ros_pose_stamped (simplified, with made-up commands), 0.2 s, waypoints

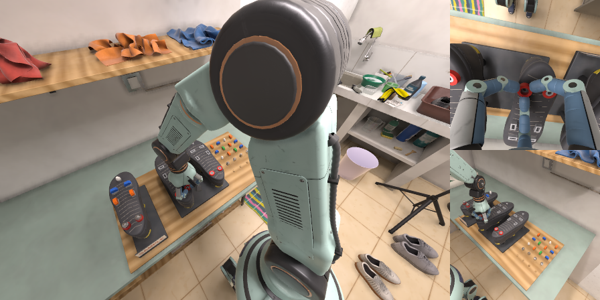R 356 110 158, 0 0 -100, 34 94 0, 19, tips 0 -18 132, 16 8 132, -15 8 132. Base. Camera 35 163 714, 53 -40 -75, -60 -80 0
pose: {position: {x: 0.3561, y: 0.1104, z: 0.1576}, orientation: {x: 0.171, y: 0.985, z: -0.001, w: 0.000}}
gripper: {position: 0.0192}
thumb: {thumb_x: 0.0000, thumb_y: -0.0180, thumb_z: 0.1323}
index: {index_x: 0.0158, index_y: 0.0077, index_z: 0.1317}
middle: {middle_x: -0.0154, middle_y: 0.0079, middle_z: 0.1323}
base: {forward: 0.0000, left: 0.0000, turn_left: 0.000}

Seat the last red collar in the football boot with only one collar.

pose: {position: {x: 0.3561, y: 0.1104, z: 0.1561}, orientation: {x: 0.171, y: 0.985, z: 0.000, w: 0.000}}
gripper: {position: 0.0044}
thumb: {thumb_x: 0.0000, thumb_y: -0.0160, thumb_z: 0.1310}
index: {index_x: 0.0131, index_y: 0.0053, index_z: 0.1297}
middle: {middle_x: -0.0123, middle_y: 0.0058, middle_z: 0.1306}
base: {forward: -0.0002, left: -0.0002, turn_left: 0.000}
